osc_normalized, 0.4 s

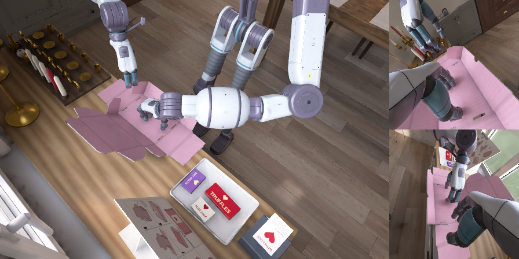R 512 -140 888, -11 -18 -98, 55 81 -21, 42, tips 22 27 153, 30 90 155, 5 89 155. L 552 40 783, 0 0 -100, -6 100 0, 63, tips 21 -17 153, 30 -99 154, 6 -100 154. Camera 956 563 1720, -44 -34 -83, -68 73 6

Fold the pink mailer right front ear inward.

[0.321, 0.042, 0.069, 0.023, 0.020, 0.614, 0.45, 0.000, 0.018, 0.000, 0.000, -0.008, 0.000, 0.007, 0.002, 0.000, 0.000, 0.001, 0.000, 0.000, 0.000, 0.000, 0.20, 0.000, 0.000, 0.000, 0.000, 0.000, 0.000, 0.000, 0.000, 0.000]
